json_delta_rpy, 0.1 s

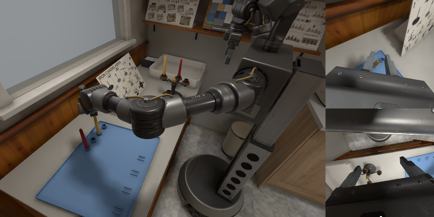R 210 15 462, 0 0 -100, -26 97 0, 110. L 684 493 197, 60 -37 -71, -53 -85 0, 29. Base. Camera 73 863 766, 37 -67 -64, -84 -54 8

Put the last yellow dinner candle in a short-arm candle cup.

{"left": {"position": {"x": -0.9, "y": 0.5, "z": -6.0}}}
